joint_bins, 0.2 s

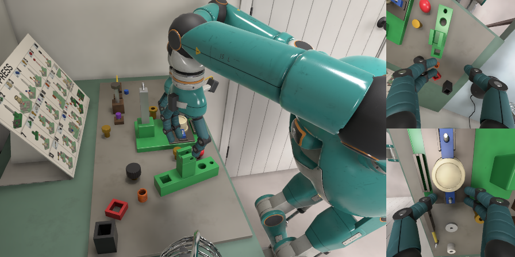R joints 128 79 -90 113 103 -82 58, 487 -217 60, 2 0 -100, 100 4 2, 51, tips 0 -35 145, 12 34 146, -12 34 146. L joints 154 57 -101 90 124 -88 0, 515 94 205, 0 -1 -100, -52 85 -1, 52, tips 0 35 146, 12 -34 147, -12 -34 147. Torso joints 336. Base. Camera 603 552 599, -17 -78 -61, -98 18 5

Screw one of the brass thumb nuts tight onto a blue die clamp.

128 128 128 128 128 128 128 104 128 128 128 128 128 128 128 128 128 126 118 128 127 128 133 145 105 128 128 128 128 128 128 128 128 128 128 128 128 128
